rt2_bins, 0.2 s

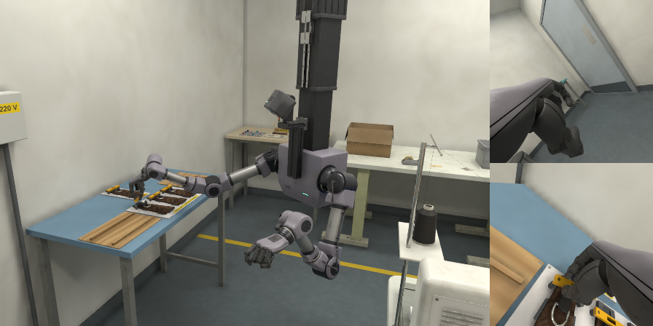R 644 -587 60, 0 0 -100, 57 -82 0, 11, tips 15 31 125, 21 56 126, 5 59 125, -12 43 56, -28 40 50. L 548 301 71, 47 0 -88, -88 0 -47, 23, tips 15 -20 108, 23 -72 109, 5 -44 74, -11 -40 66, -27 -37 60. Base. Camera 1239 1198 773, -56 -78 -28, -82 58 1

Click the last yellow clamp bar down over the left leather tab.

0 128 128 128 128 128 128 254 128 128 128 128 128 128 128 128 128 128 128 128 128 128 128 128 128 128 128 128 128 193 128 128 128 128 128 128 128 128 128 128 128 128 128 128 128 128 128 128
